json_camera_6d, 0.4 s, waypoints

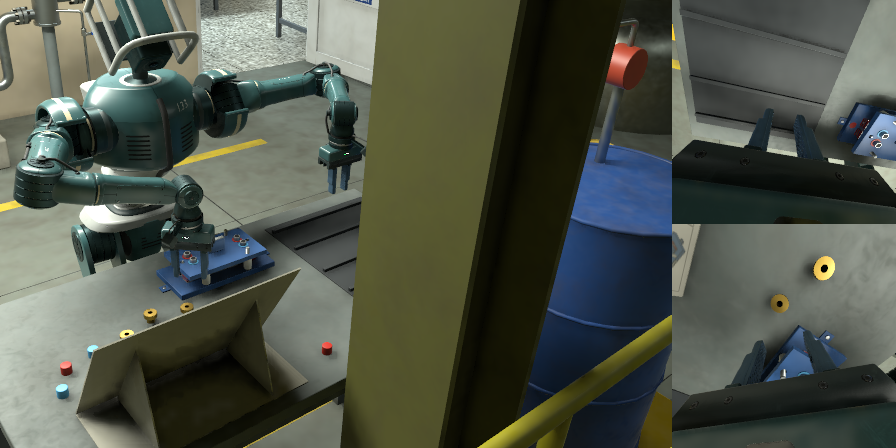R -337 111 1668, -5 87 49, -100 -8 3, 53. L 6 -99 1913, -6 86 50, -78 27 -57, 30. Base. Camera 1041, 6 -86 -50
{"right": {"position": [-0.337, 0.111, 1.668], "rotation": [-0.064, 0.488, -0.870, -0.997, -0.075, 0.031], "gripper": 0.053}, "left": {"position": [0.006, -0.099, 1.913], "rotation": [0.625, 0.428, -0.653, -0.778, 0.273, -0.566], "gripper": 0.030}, "base": [0.000, 0.000, 0.000]}

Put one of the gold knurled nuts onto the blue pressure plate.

{"right": {"position": [-0.348, 0.146, 1.645], "rotation": [0.155, 0.489, -0.859, -0.987, 0.036, -0.158], "gripper": 0.056}, "left": {"position": [0.006, -0.099, 1.913], "rotation": [0.625, 0.429, -0.653, -0.778, 0.273, -0.566], "gripper": 0.030}, "base": [0.000, 0.000, 0.000]}
